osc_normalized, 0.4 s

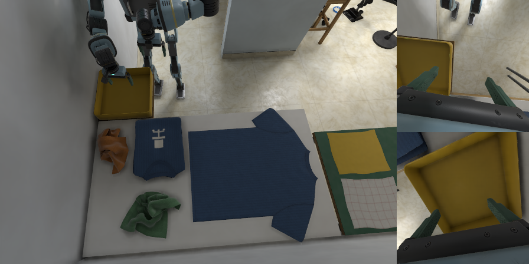R 566 -93 171, 0 0 -100, 0 -100 0, 110. L 422 91 256, 0 0 -100, 0 100 0, 110. Base. Camera 1197 375 1114, -35 -1 -94, -6 100 1

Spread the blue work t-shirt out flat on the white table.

[-0.001, 0.005, 0.001, 0.000, 0.000, 0.000, -1.00, 0.000, 0.000, 0.000, 0.000, 0.000, 0.000, -1.00, 0.128, 0.190, 0.012]
